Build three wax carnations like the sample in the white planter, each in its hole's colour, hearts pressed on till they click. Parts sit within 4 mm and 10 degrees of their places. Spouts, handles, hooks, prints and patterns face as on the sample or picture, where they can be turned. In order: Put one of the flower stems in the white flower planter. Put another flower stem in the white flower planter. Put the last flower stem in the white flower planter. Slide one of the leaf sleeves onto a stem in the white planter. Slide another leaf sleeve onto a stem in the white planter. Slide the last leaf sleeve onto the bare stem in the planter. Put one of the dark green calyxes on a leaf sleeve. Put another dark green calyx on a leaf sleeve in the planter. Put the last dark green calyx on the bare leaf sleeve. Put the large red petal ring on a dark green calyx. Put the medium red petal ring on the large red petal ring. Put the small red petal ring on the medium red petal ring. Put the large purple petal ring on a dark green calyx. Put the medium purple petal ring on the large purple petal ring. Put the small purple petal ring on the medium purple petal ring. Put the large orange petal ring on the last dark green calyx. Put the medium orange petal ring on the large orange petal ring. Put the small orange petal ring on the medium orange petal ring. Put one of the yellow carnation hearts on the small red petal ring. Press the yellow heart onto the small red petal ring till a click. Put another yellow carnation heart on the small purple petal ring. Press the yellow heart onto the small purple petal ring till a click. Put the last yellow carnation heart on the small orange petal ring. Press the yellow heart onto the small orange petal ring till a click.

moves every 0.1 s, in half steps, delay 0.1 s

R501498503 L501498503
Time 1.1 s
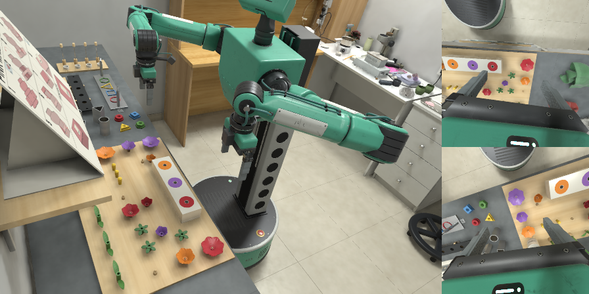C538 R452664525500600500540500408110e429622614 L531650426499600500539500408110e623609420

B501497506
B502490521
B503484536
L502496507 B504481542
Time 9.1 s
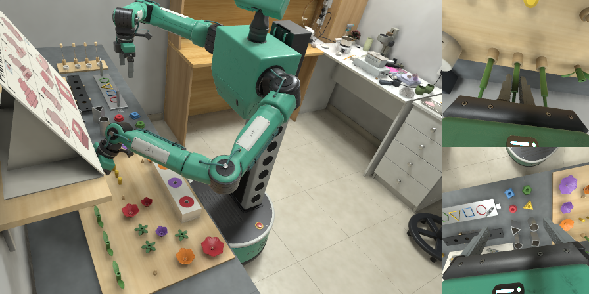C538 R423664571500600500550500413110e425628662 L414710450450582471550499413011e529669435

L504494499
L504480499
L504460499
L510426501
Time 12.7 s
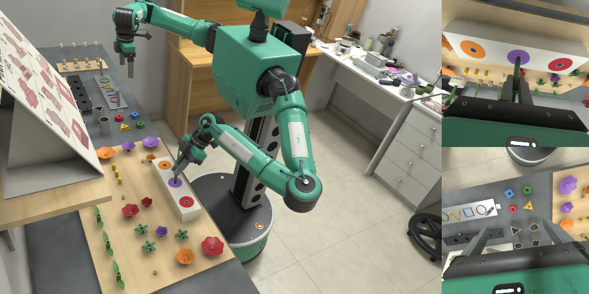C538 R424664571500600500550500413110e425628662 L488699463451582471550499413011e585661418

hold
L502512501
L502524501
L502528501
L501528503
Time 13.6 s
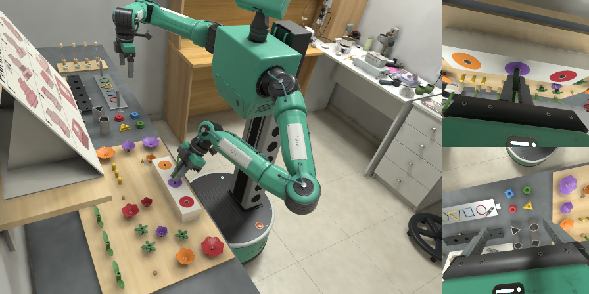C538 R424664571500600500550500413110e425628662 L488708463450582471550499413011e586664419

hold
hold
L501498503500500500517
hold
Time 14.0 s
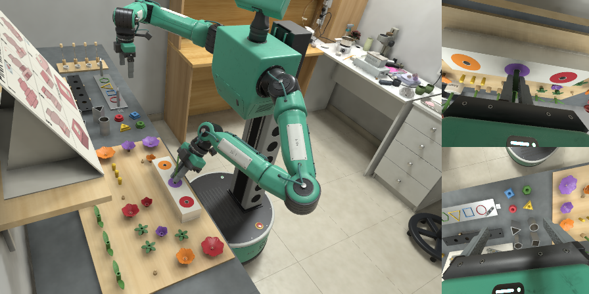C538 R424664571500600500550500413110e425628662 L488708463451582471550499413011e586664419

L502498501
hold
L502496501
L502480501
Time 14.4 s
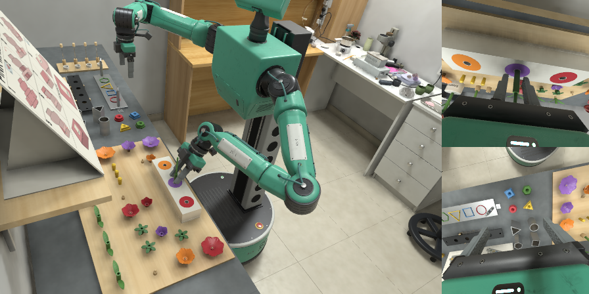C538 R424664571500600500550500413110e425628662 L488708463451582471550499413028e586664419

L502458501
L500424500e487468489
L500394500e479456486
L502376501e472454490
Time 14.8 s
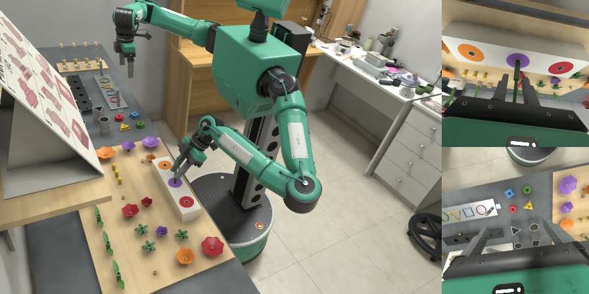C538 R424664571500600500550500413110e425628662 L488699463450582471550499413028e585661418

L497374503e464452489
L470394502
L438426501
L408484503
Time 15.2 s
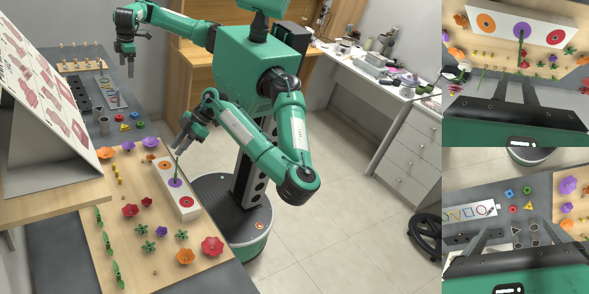C538 R424664571500600500550500413110e425628662 L485673463450582471550499413028e576651415

L388536505
L384560505
L384562505501500503500e417534532
L385562506e422530534
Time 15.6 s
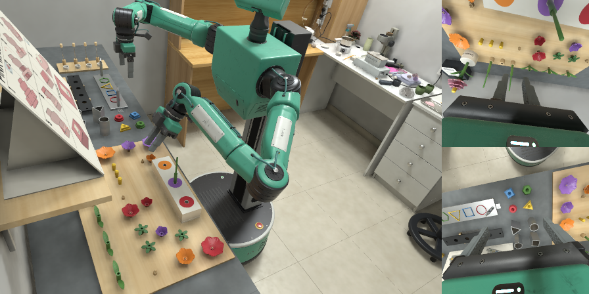C538 R423664571500600500550500413110e425628662 L462676463451582471550499413028e555656419

L386564504499500502500e420530540
L384564504e421530544
L384562504e424528547
L390560506e427524551
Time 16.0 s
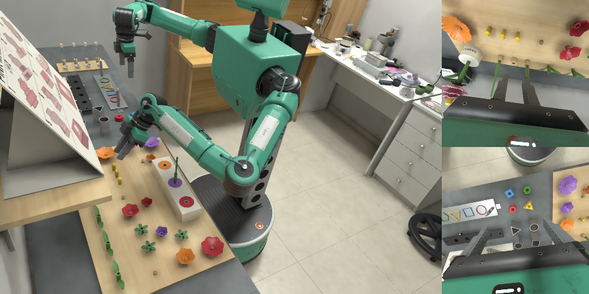C538 R424664571500600500550500413110e425628662 L439688464451582471550500413028e538661428

L401556505e433520551
L427540502
L458526500
L484512498
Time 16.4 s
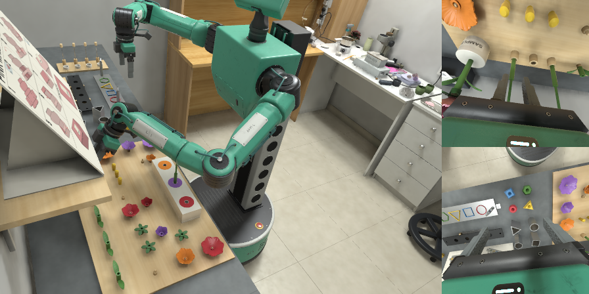C538 R423664571500600500550500413110e425628662 L414701465451582471550500413028e523665438

L498504499
hold
hold
hold
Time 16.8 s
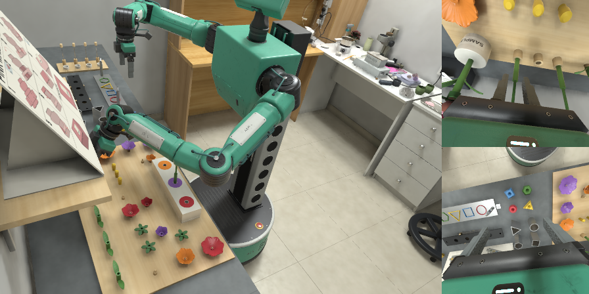C538 R424664571500600500550500413110e425628662 L411703465451582471550500413028e522666439

hold
L503498499
hold
L503498499
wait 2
L499506497
L496516494
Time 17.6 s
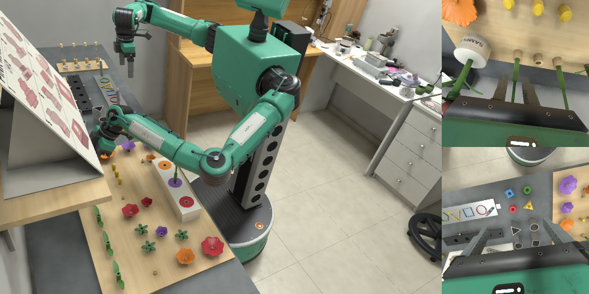C538 R423664571500600500550500413110e425628662 L411703465450582471550500413028e522666439

L490524492
L484528490
L488522492
L494512494
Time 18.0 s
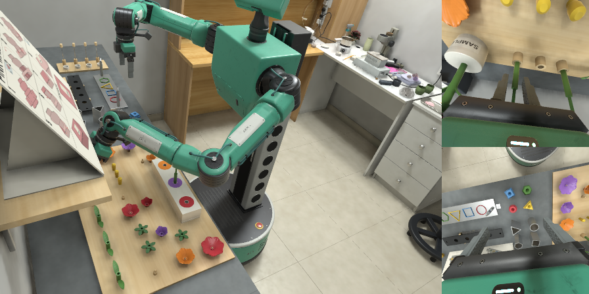C538 R423664571500600500550500413110e425628662 L408709463451582471550500413028e521668441

L497504497
hold
hold
L502498501500500500481
hold
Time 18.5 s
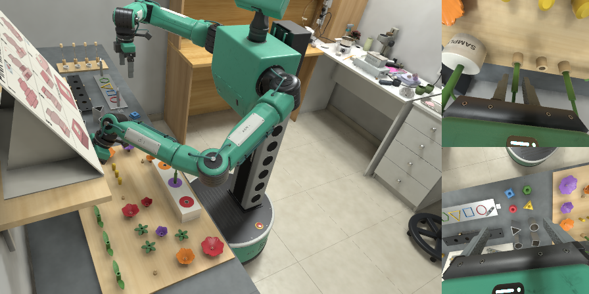C538 R423664571500600500550500413110e425628662 L407710462450582471550500413028e520669442

hold
hold
L504494499
L504480499
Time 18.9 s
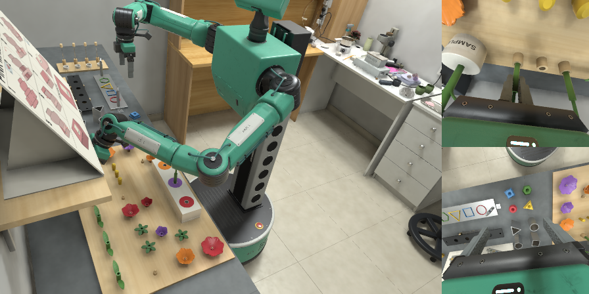C538 R423664571500600500550500413110e425628662 L407710462451582471550500413011e520669442

L504462499
L508430501e493464489
L519404507
L553408517
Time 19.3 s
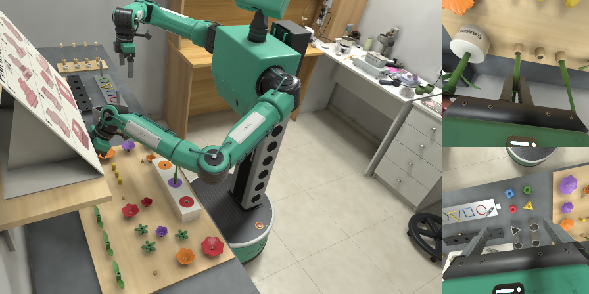C538 R423664571500600500550500413110e425628662 L408699462450582471550500413011e520665440

L587432524
L610468531e551498463
L621500536e559510466
L623518537e561520471
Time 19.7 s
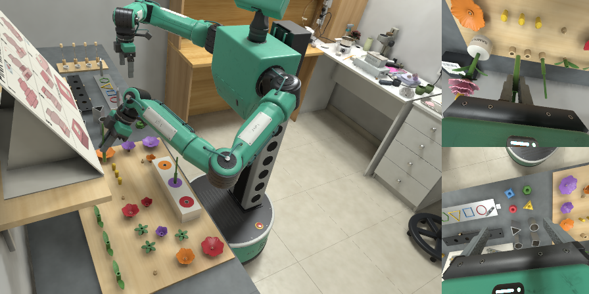C538 R424664571500600500550500413110e425628662 L428687469450582471550500413011e528660433

L623520537e559522476
L624522540e559520478
L622522539e555518481
L616520537e549518488
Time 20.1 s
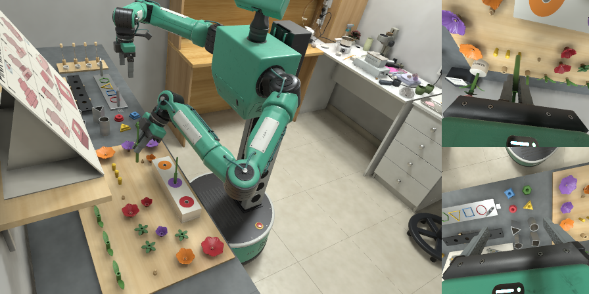C538 R423664571500600500550500413110e425628662 L454691478450582471550500413011e542664427

L607518534e543518492
L579514524e532512494
L550510515
L523504508
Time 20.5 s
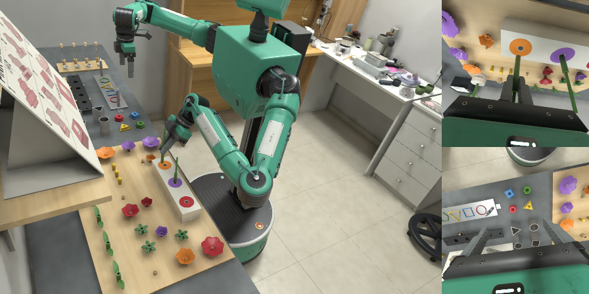C538 R424664571500600500550500413110e425628662 L473694483450582471550500413011e552667424

hold
L502500501
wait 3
L502500501
L502504501
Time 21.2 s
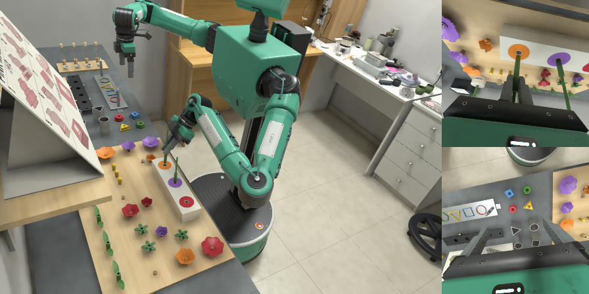C538 R424664571500600500550500413110e425628662 L476695484451582471550500413011e552668424

L502508501
L503510499
L503512499
L502514501
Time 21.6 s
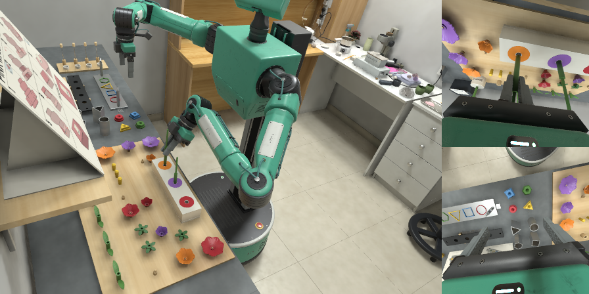C538 R423664571500600500550500413110e425628662 L476697484451582471550500413011e553669424

L502510501
hold
hold
hold
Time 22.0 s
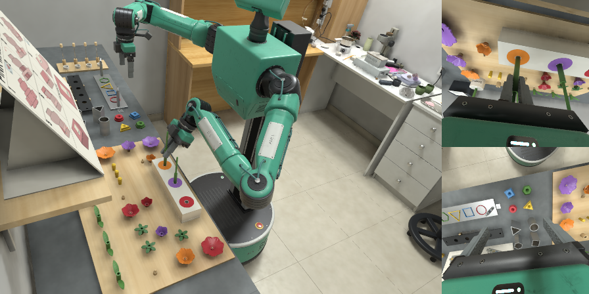C538 R423664571500600500550500413110e425628662 L475699484451582471550499413011e554670424

hold
L502512501
L502524501
L502530501
L502528501
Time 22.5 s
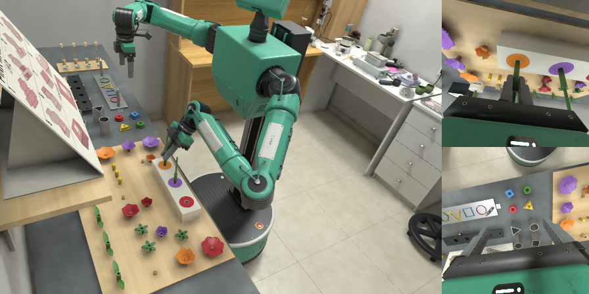C538 R423664571500600500550500413110e425628662 L475703484451582471550499413011e555671425

L502524501
L502516501
L502508501
hold
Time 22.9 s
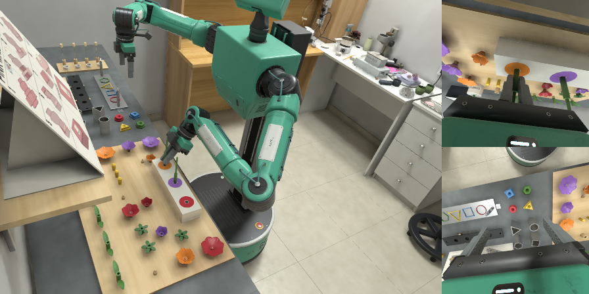C538 R423664571500600500550500413110e425628662 L475708484451582471550499413011e556674425

hold
L502498501500500500517
hold
hold
hold
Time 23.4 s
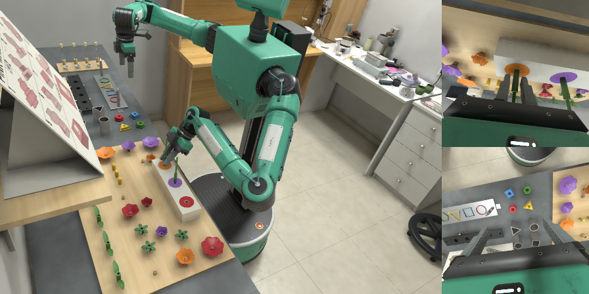C538 R423664571500600500550500413110e425628662 L475708484451582471550499413021e556674425

L502496501
L502480501e493486495
L502460501e490480492
L503426499e479466493
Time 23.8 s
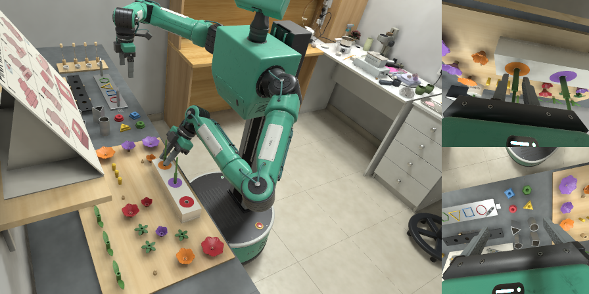C538 R423664571500600500550500413110e425628662 L475706484451582471550500413028e556673425

L501396498e469452491
L497378497e463440491
L489378490e464412487
L461410467e485418482
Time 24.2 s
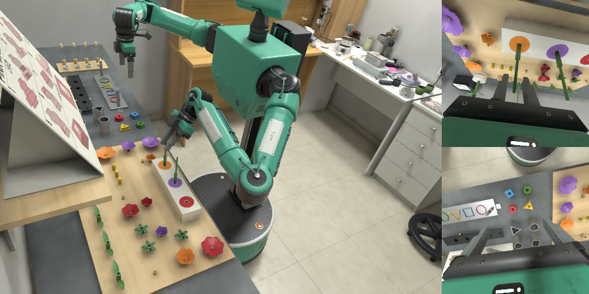C538 R423664571500600500550500413110e425628662 L475686484451582471550500413028e550663423

L432452442
L417504428
L415544423
L417564424
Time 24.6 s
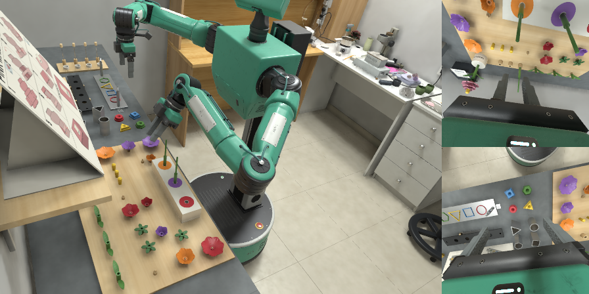C538 R424664571500600500550500413110e425628662 L464673475451582471550500413028e548652421

L416568426
L415570428
L417570428499500502500
L420568431
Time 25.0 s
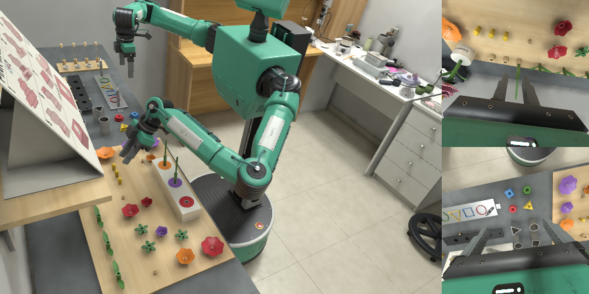C538 R424664571500600500550500413110e425628662 L445687458451583472550500413028e547659423

L428560439
L448546454
L470530472
L488514487
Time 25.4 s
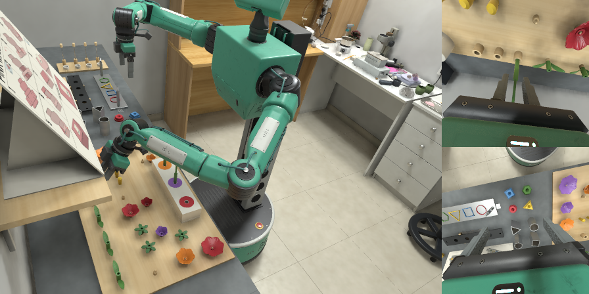C538 R423664571500600500550500413110e425628662 L427701442451582472550500413028e541663426

hold
hold
hold
hold
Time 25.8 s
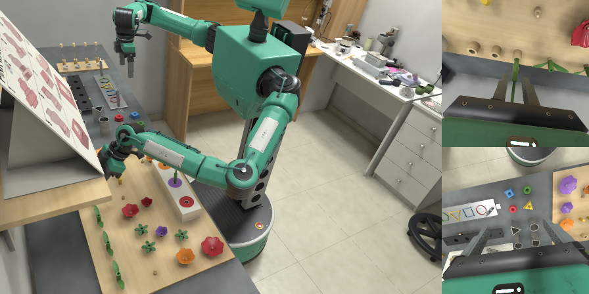C538 R424664571500600500550500413110e425628662 L425703441451582471550500413028e541664427

hold
hold
L501498503
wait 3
L499506497
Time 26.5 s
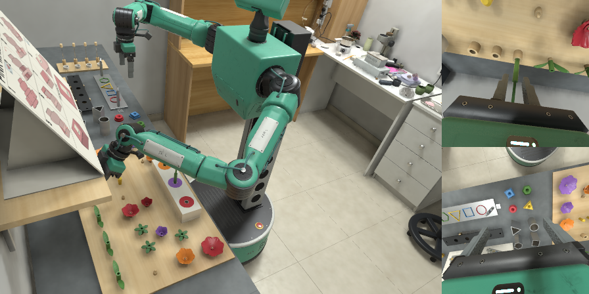C538 R423664571500600500550500413110e425628662 L425703441451582471550500413028e540664427

L493514495
L488522492
L487528489
L488524492
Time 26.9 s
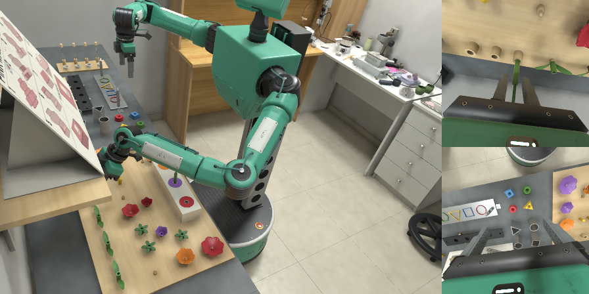C538 R423664571500600500550500413110e425628662 L423706440451582471550500413028e539666428

L493514495
L498504499
L500500500
hold
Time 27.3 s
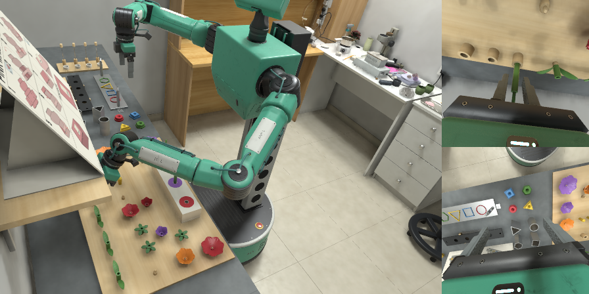C538 R423664571500600500550500413110e425628662 L421710438451582471550500413028e538667429

hold
L502496501500500500482
hold
hold
L502498501499500502497
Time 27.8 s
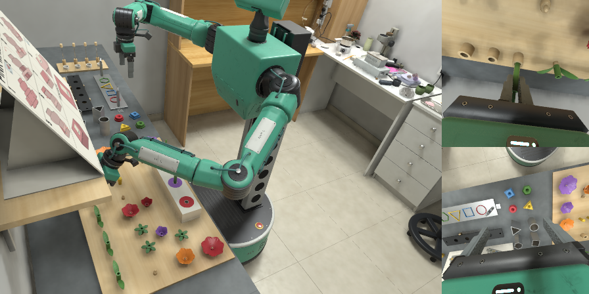C538 R423664571500600500550500413110e425628662 L421710438451582471550500413011e538667429

hold
L504498499500500500500
L502496501
L502482501e494486498
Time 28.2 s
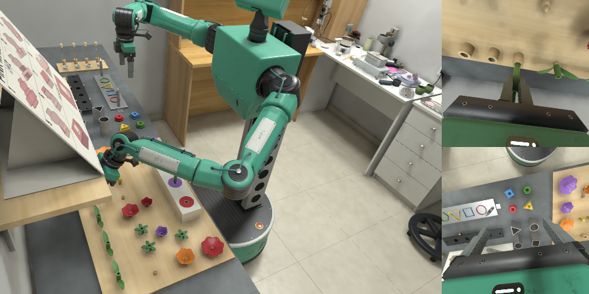C538 R423664571500600500550500413110e425628662 L421710438450582471550500413011e538667429

L502462501
L508430501
L521406501
L551404501
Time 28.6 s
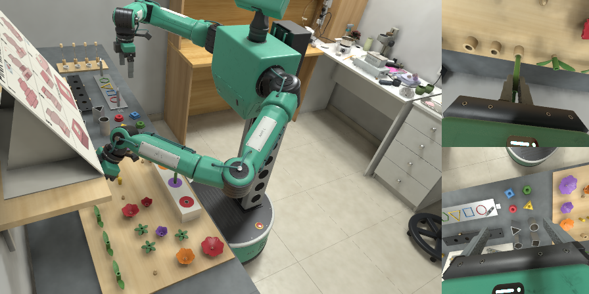C538 R423664571500600500550500413110e425628662 L421702438450582471550500413011e538663428

L580420501e554466466
L607452502e581476463
L623480501e597486466
L628498503
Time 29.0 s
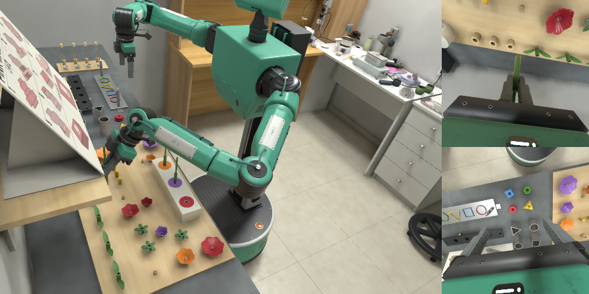C538 R423664571500600500550500413110e425628662 L437685439450582471550500413011e550656421

L628504503
L628506503
L628506505
L628508505
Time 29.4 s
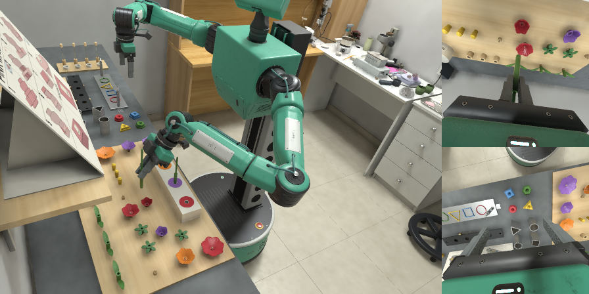C538 R424664571500600500550500413110e425628662 L465685440450581471550500413011e576654416

L626512504
L615524505
L599536503
L563538503
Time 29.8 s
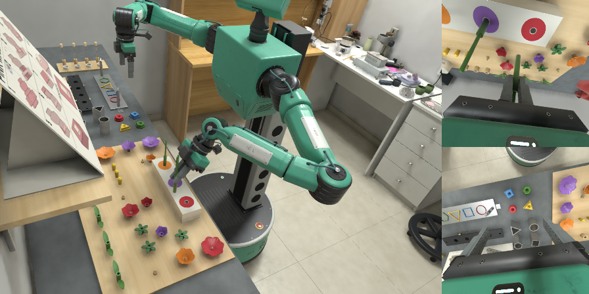C538 R424664571500600500550500413110e425628662 L492688441450581471550500413011e604647418

L529534502
L508520501
L504506501501500498500
hold
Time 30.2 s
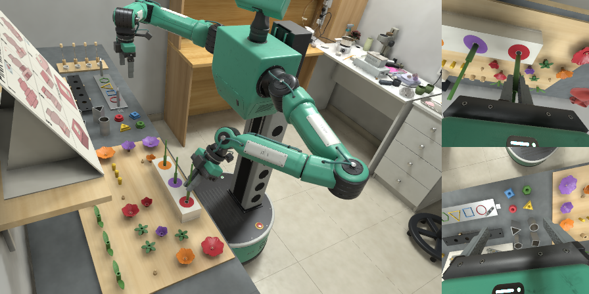C538 R423664570500600500550500413110e425628662 L501695441450582471550500413011e613644420

hold
L500500500
L496502499
L498506499
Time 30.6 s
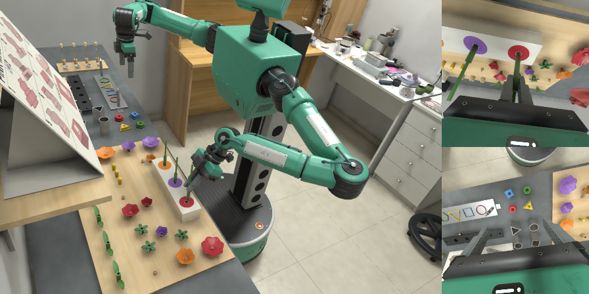C538 R424664571500600500550500413110e425628662 L501696441451582471550500413011e613644420

L500508500
L502512501
L502514501
L501508503
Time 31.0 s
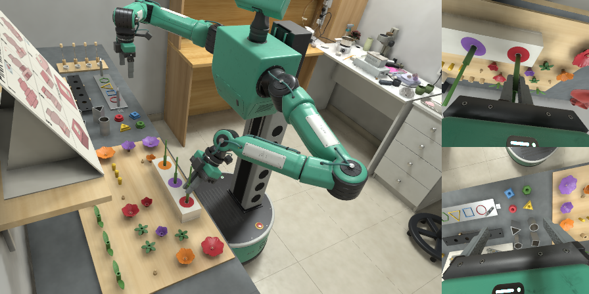C538 R424664570500600500550500413110e425628662 L500698441451582471550500413011e613645420

L501502503
hold
hold
L502510501
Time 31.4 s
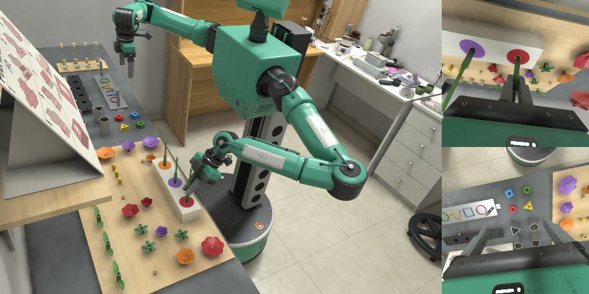C538 R424664571500600500550500413110e425628662 L500699441451582471550500413011e613646420

L502524501
L501530503
L501528503
L502522501e494502498
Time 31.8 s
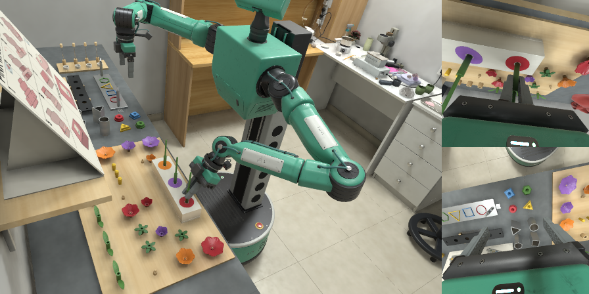C538 R424664571500600500550500413110e425628662 L500705441451582471550500413011e612647420

L502516501
L501508503
hold
hold
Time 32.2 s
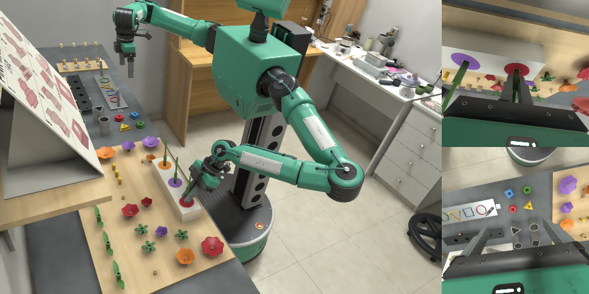C538 R424664571500600500550500413110e425628662 L500708441451582471550500413011e612648420

L502498501500500500517
hold
hold
hold
L501490503
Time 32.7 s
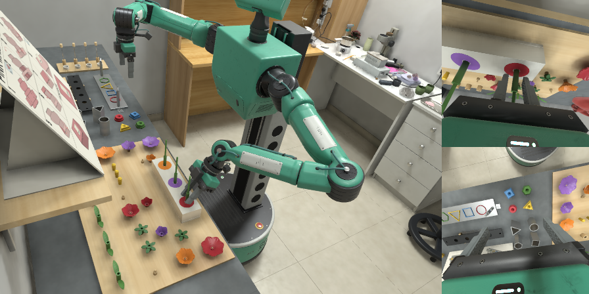C538 R424664571500600500550500413110e425628662 L500708441451582471550500413028e612648420

L501474503
L500446500
L500414500501500498500
L501392503501500496500
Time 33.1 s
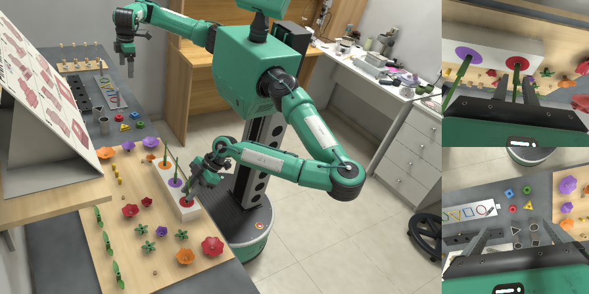C538 R424664570500600500550500413110e425628662 L500702440451582471550500413028e612646420

L501380503501500496500
L497382490503500497500
L486394474504500495500
L471438449502500494500
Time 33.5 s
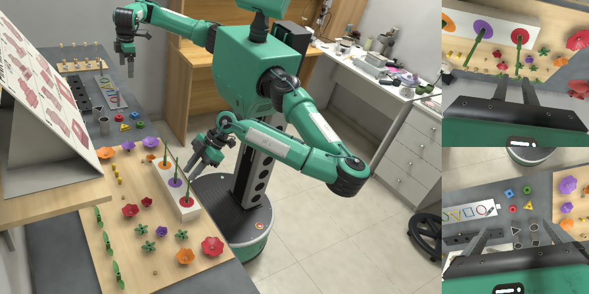C538 R424664571500600500550500413110e425628662 L500680440452584472550500413028e611641419

L456504425502500494500e465506492
L447548409502500494500e467516492
L447562405501500496500e464524494
L448566407501500496500e458526494
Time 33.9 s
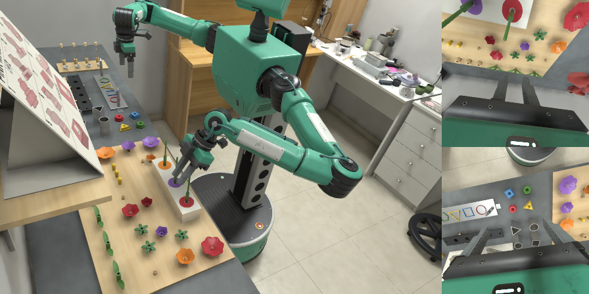C538 R423664570500600500550500413110e425628662 L491674424457587475550500413028e604642417

L448566407501500496500e451524493
L448564407501500496500
L446564407501500496500
L448566407501498496500
